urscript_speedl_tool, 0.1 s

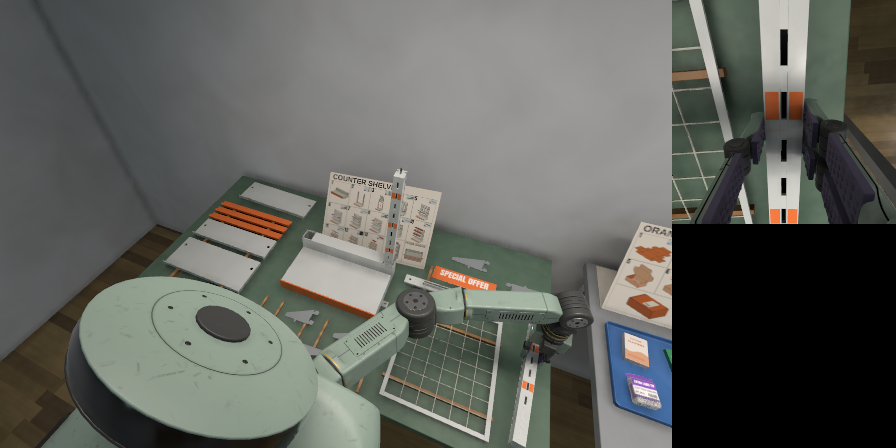R 538 972 433, 0 100 0, 87 0 -48, 30. Base. Camera 1796, -2 70 71, 100 2 0

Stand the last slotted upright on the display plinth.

speedl(in_tool([-0.012, -0.142, -0.065, -0.06, 0.33, 0.09]), a=5)
rq_move(219)
set_base([0.000, 0.000, 0.00])
